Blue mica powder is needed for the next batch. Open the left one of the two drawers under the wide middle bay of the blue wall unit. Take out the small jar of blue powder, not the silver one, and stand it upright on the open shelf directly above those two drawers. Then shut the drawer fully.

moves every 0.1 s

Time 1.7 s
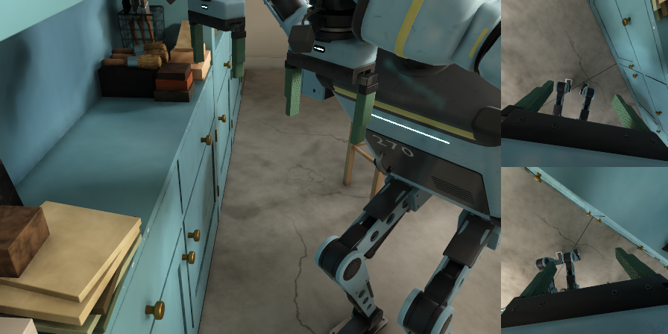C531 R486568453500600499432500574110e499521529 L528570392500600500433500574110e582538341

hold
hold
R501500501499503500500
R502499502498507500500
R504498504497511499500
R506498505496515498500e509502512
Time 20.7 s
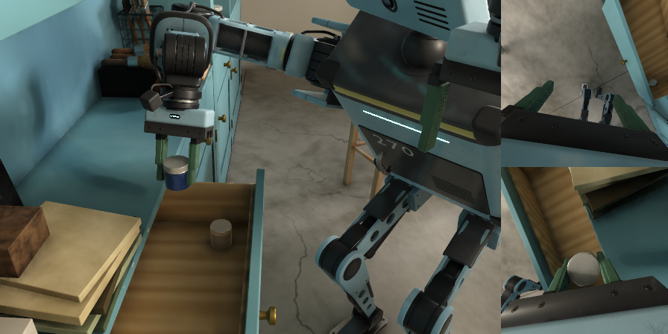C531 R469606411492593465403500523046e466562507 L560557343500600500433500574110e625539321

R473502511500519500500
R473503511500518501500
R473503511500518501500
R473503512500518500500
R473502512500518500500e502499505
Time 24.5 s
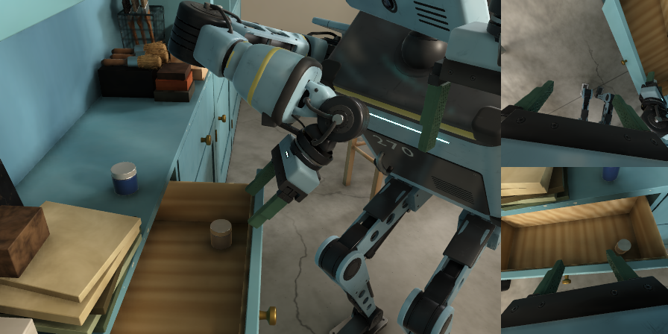C531 R503612400437577498494498600079e481551443 L560557343500600500433500574110e625539321

R531534486498507503500e532506457
R520543488499504502500e522522466 Le501500500
R508549491e512530477
R499548494499500500500e504529487
R488533497
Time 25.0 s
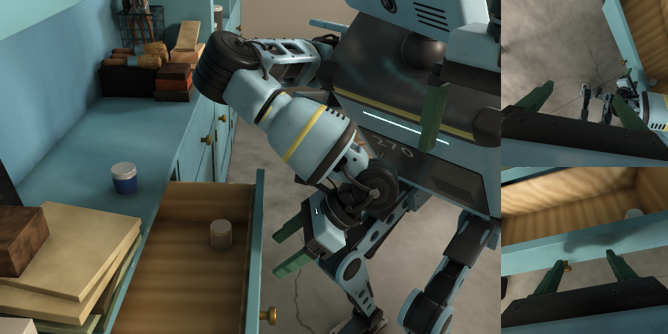C531 R514637393433574503504500600079e492561426 L560557343500600500433500574110e625539321

R479517499
R472506501
R468501501
R460500502
R457500502e477500527
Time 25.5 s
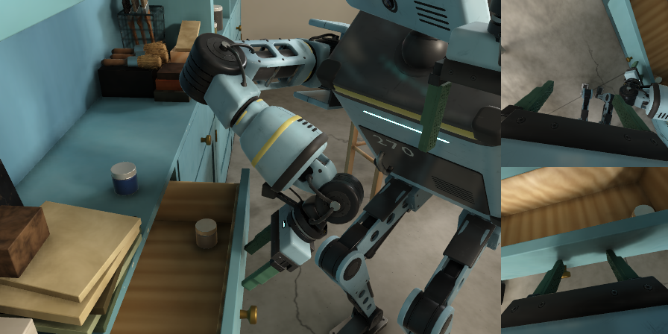C531 R499641393433574503504500600079e484562434 L560557343500600500433500574110e625539321

R455500503e478501528
R455500503e482498526
R455499502500500500500e485495525
R456499502e487497523
R460499502e489496521
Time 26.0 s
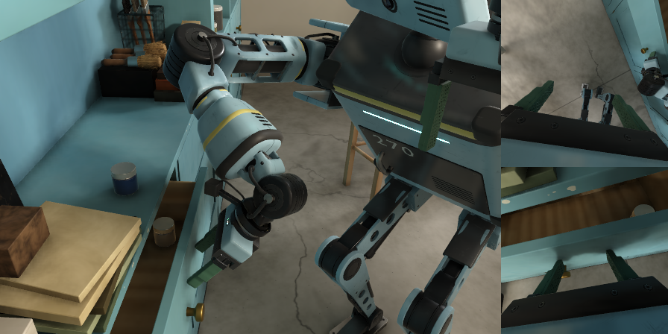C531 R476641394433574503505500600079e475562448 L560557343500600500433500574110e625539321

R465500502e491498518
R472499501e492504515
R479499501e493506512
R482500501
R485500501
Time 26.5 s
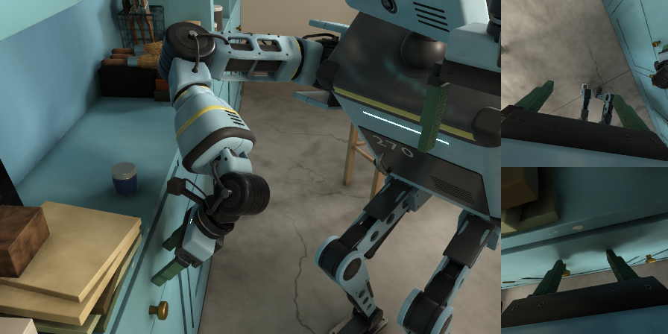C531 R462641395433574503505500600079e471563455 L560557343500600500433500574110e625539321

R491499500
hold
hold
hold
R505497499500499500503
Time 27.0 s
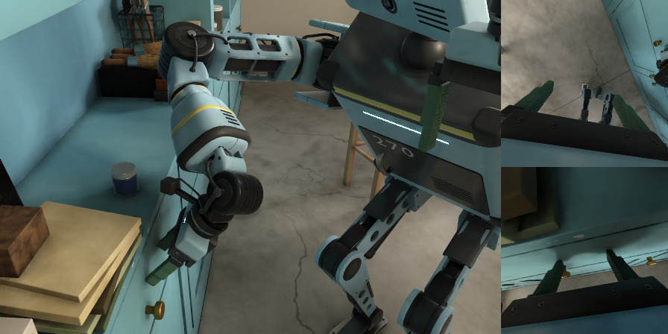C531 R460641395433575503505500600079e470563456 L560557343500600500433500574110e625539321

R515494499500499501506
R530492498
R540490498501499500504e509492484
R543488498e512492480
R542488498e512495480
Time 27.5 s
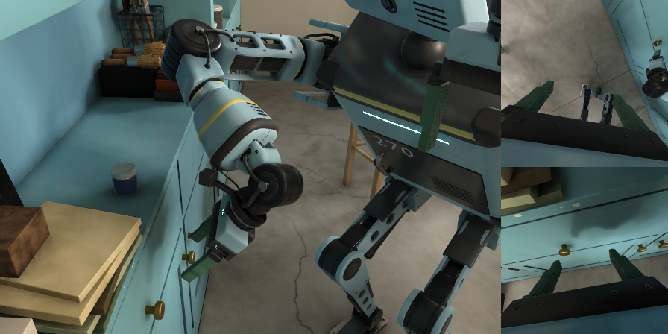C531 R476637394433574503504500600089e474560449 L560557343500600500433500574110e625539321

R533491498e510496484
R521494499
R510497500
R503500500
hold
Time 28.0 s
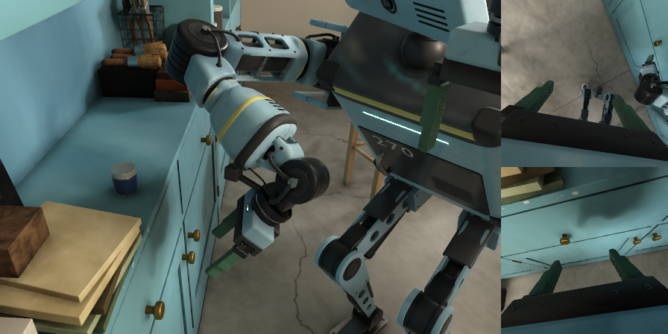C531 R486634394433574503504499600089e477559444 L560557343500600500433500574110e625539321

hold
hold
hold
R500500500
hold
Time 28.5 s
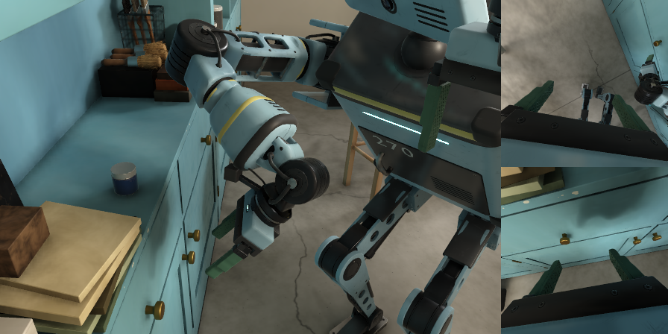C531 R486634394433575503504499600089e477559444 L560557343500600500433500574110e625539321

hold
hold
hold
hold
hold
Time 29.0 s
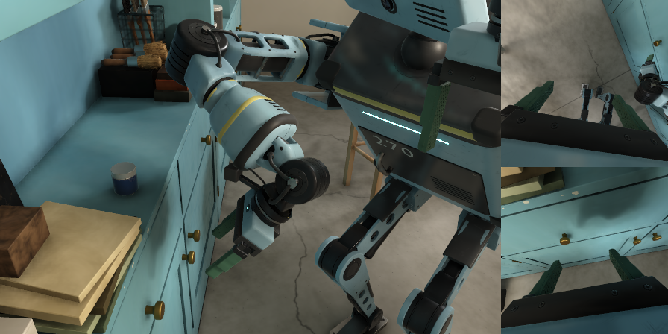C531 R486634394433575503504499600089e477559444 L560557343500600500433500574110e625539321

done
